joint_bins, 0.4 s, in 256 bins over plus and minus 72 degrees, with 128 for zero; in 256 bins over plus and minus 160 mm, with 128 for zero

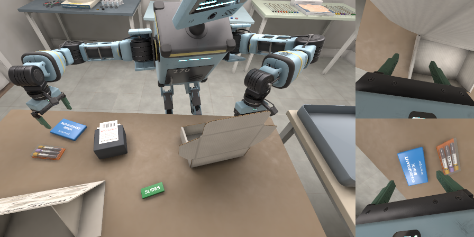R joints 141 107 -93 100 87 -105 -66, 307 -647 108, 0 0 -100, 85 -52 0, 108. L joints 143 32 -103 106 93 -80 74, 532 125 123, 21 0 -98, 2 -100 0, 80. Torso joints 309. Base. Camera 888 -258 667, -63 16 -76, 21 98 3

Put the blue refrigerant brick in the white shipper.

126 132 112 129 125 145 126 251 128 128 128 128 128 128 128 186 128 128 128 128
